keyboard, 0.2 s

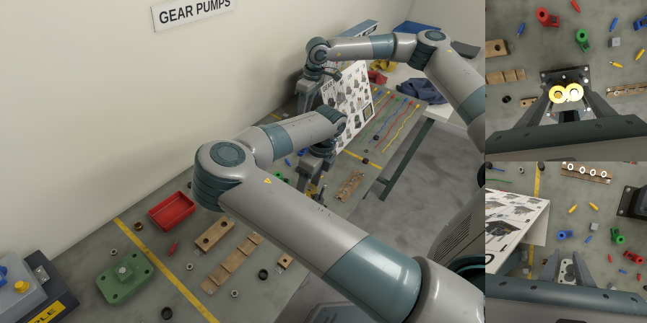R 259 606 897, 0 100 0, -63 0 -77, 34. L 226 646 555, 0 100 0, 65 0 76, 87. Base. Camera 777, 3 69 72, 100 -4 0

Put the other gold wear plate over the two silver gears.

L> f4 x10
